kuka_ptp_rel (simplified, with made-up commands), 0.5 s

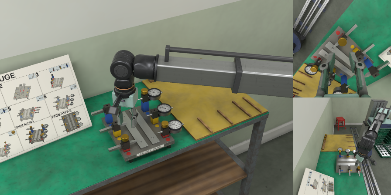R joints 34 93 209 209 -1 -93 100, 779 -490 158, 0 -1 -100, 72 -70 1, 36. Torso joints 702. Base. Camera 1103 341 926, -35 -72 -60, -89 45 -3

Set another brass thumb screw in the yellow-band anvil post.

PTP_REL {A1 8.75, A2 0.65, A3 -17.1, A4 -17.1, A5 -1.98, A6 1.53, A7 -18.32}
GRIP(40.4)
